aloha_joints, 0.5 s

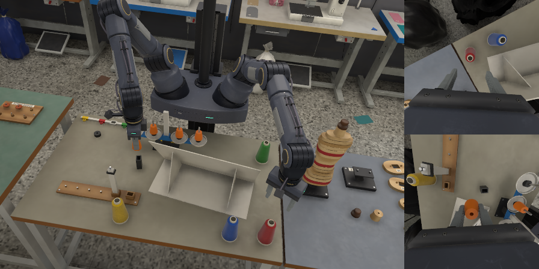R joints 2 31 8 105 -32 51 -79, 456 -197 210, 1 0 -100, -96 -27 -1, 32. L joints 2 58 -23 39 0 80 -44, 646 344 245, -1 0 -100, -50 -87 1, 68. Torso joints 569. Base. Camera 1260 121 1099, -71 -6 -70, -14 99 6
[0.029, 1.012, -0.406, 0.688, 0.001, 1.402, -0.764, 0.62, 0.031, 0.540, 0.139, 1.826, -0.559, 0.884, -1.370, 0.29, 0.569, 0.000, 0.000, 0.000]

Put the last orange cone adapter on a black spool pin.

[0.090, 1.141, -0.383, 0.721, 0.007, 1.225, -0.771, 0.62, 0.114, 0.263, 0.083, 2.203, -0.564, 0.747, -1.307, 0.21, 0.569, 0.000, 0.000, 0.000]
